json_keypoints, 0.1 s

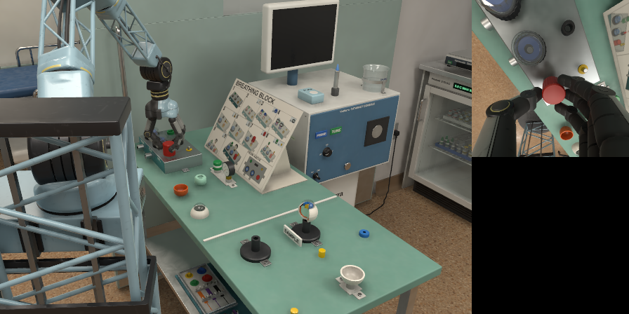R 733 -114 94, 1 -6 -100, -7 -100 6, 37, tips 0 -25 175, 30 22 177, 0 35 179, -30 20 176. Base. Camera -779 -286 790, 89 -5 -45, -5 -100 0
{"arm": {"points": [732.1, -106.8, 213.5, 734.9, -85.7, 92.0, 731.1, -142.4, 95.5], "thumb": [0.0, -25.3, 175.0], "index": [30.3, 21.6, 176.6], "middle": [0.0, 34.9, 179.0], "ring": [-30.3, 20.1, 176.1]}, "base": [0.0, 0.0, 0.000]}

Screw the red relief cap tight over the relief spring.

{"arm": {"points": [741.0, -105.9, 213.4, 748.8, -94.4, 92.3, 728.8, -131.5, 94.9], "thumb": [0.0, -11.2, 170.0], "index": [30.3, 18.8, 175.5], "middle": [0.0, 17.3, 174.9], "ring": [-30.3, 20.0, 176.2]}, "base": [0.0, 0.0, -0.001]}
